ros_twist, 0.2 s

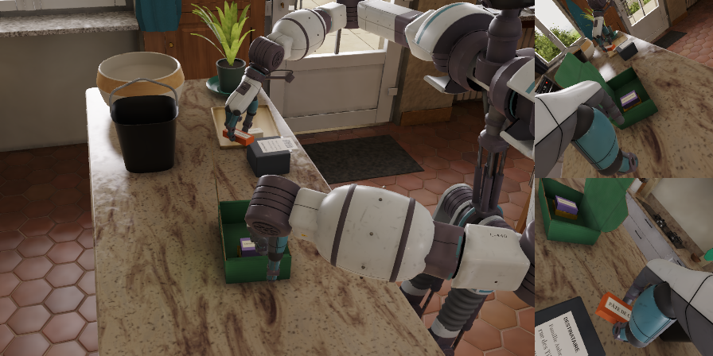R 560 -404 127, 5 -10 -99, 85 53 -1, 19, tips 22 32 153, 22 87 154, 9 55 79. L 666 228 174, 0 1 -100, 8 100 1, 38, tips 21 -18 153, 22 -98 155, 9 -55 93. Base. Camera 947 1042 938, -27 -79 -55, -95 30 3

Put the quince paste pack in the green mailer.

right_twist: {linear: {x: 0.030, y: 0.188, z: 0.004}, angular: {x: 0.01, y: 0.00, z: 0.71}}
right_gripper: {position: 0.003}
right_thumb: {thumb_x: 0.000, thumb_y: 0.000, thumb_z: 0.000}
right_index: {index_x: 0.000, index_y: 0.000, index_z: 0.000}
right_middle: {middle_x: 0.000, middle_y: 0.000, middle_z: 0.000}
left_twist: {linear: {x: 0.000, y: 0.000, z: 0.000}, angular: {x: 0.00, y: 0.00, z: 0.00}}
left_gripper: {position: 0.038}
left_thumb: {thumb_x: 0.000, thumb_y: 0.000, thumb_z: 0.000}
left_index: {index_x: 0.000, index_y: 0.000, index_z: 0.000}
left_middle: {middle_x: 0.000, middle_y: 0.000, middle_z: 0.000}
cmd_vel: {linear: {x: 0.000, y: 0.000}, angular: {z: 0.00}}
